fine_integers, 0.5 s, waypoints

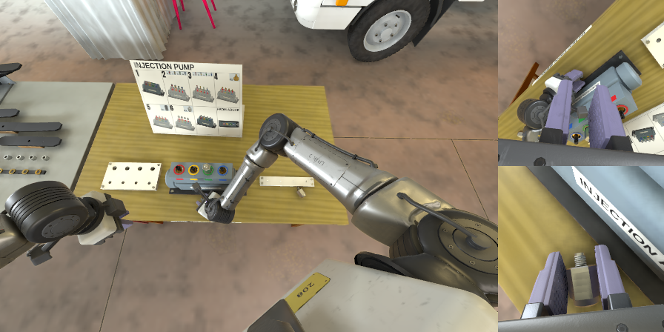R 441 37 23, 62 24 -75, 35 -94 -1, 29. L 424 204 319, 0 0 -100, 100 -2 0, 20. Base. Camera 207 -33 786, 31 -22 -93, -57 -82 0
44126,3697,2260,-27762,-4972,-10518,2940,42371,20440,31931,22395,22013,50,2001,0,0,0

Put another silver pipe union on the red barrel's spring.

41447,273,4601,-28714,-2247,-10886,0,42371,20437,31932,22396,22012,51,2001,14,-11,0
